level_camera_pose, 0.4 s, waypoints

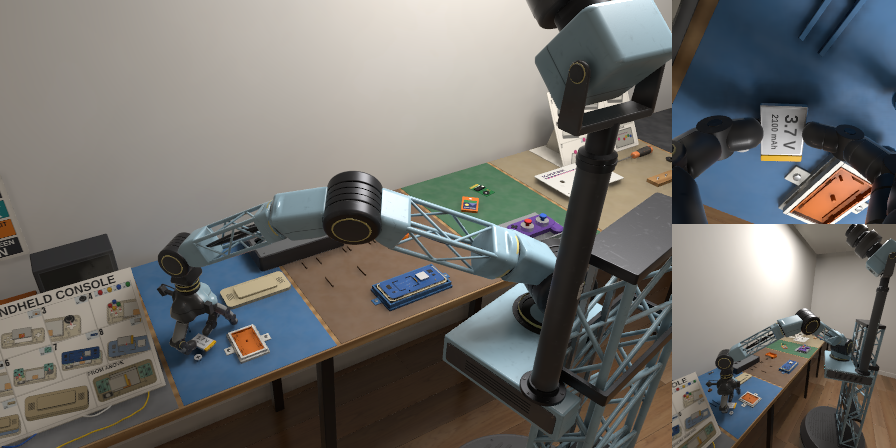R -384 1092 1138, 0 100 1, 50 -2 87, 32, tips 0 -29 158, 30 101 173, 0 26 160, -30 102 173. Base. Camera 1115, -1 55 84, 100 3 0
R404773534500600501550498587032t500500500i500500500m500500500r500500500 B500500500

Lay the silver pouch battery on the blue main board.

R404769534500600501550499587017t500503499m500495498r500497501
